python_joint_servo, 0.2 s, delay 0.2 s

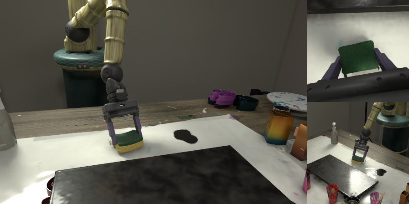R joints -37 60 -18 103 144 19 46, 618 247 32, 50 23 -83, 42 -91 1, 79. Torso joints 677. Camera 1209 247 402, -92 13 -38, 12 99 4
arm.servo_j([-0.645, 1.041, -0.320, 1.800, 2.510, 0.338, 0.795])
arm.gripper.move(0.079)
torso.move(0.677)

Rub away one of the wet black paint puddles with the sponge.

arm.servo_j([-0.642, 1.076, -0.321, 1.770, 2.518, 0.346, 0.796])
